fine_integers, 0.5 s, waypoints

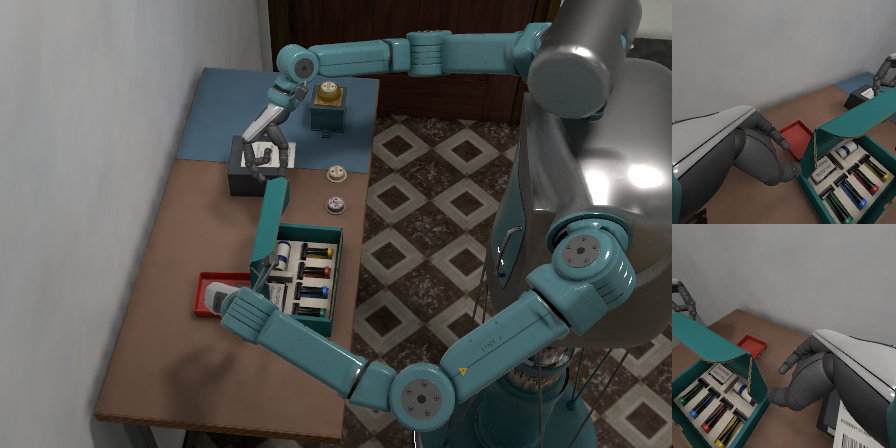R 583 -132 1016, -29 57 -77, 95 21 -21, 14, tips 16 26 124, 15 66 125, 6 43 74. L 583 161 1015, -29 -57 -77, -96 21 21, 14, tips 16 -27 124, 15 -67 126, 6 -44 74. Base. Camera 349 962 2213, 6 -63 -77, -100 -9 0
58309,-13243,101562,-16205,-18759,-3303,1380,1557,2597,12399,1503,6642,12485,648,4311,7410,58289,16065,101459,16244,-18722,3294,1413,1556,-2658,12432,1529,-6741,12578,629,-4400,7427,0,0,0

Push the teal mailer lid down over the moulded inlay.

60042,-10515,101407,-14265,-19975,-1430,1386,1534,2544,12410,1479,6668,12483,641,4330,7346,60055,13339,101391,14278,-19965,1461,1376,1547,-2567,12451,1519,-6698,12531,624,-4394,7430,0,-25,1
